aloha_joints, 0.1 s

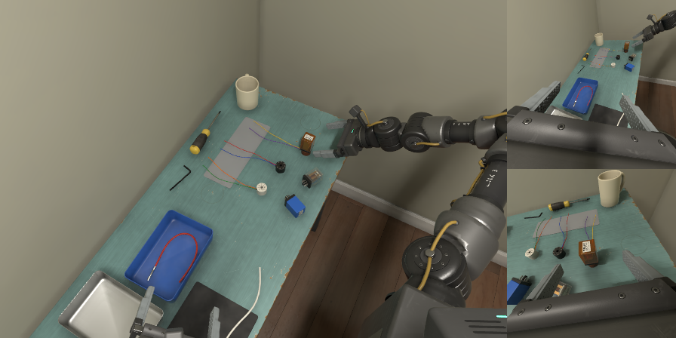R joints 59 109 -96 110 2 2 -94, 409 -645 88, 82 5 -58, 6 -100 0, 109. L joints 103 34 -67 138 -61 -15 -68, 444 9 342, 42 -76 -49, -89 -25 -37, 110. Torso joints 662. Camera 256 94 1033, 26 -48 -84, -88 -48 0
[1.792, 0.586, -1.161, 2.407, -1.064, -0.269, -1.180, 1.00, 1.025, 1.896, -1.674, 1.912, 0.028, 0.030, -1.637, 0.99, 0.662]

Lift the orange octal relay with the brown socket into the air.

[1.791, 0.587, -1.162, 2.404, -1.063, -0.268, -1.183, 1.00, 1.023, 1.849, -1.683, 1.924, 0.035, -0.067, -1.615, 0.63, 0.662]
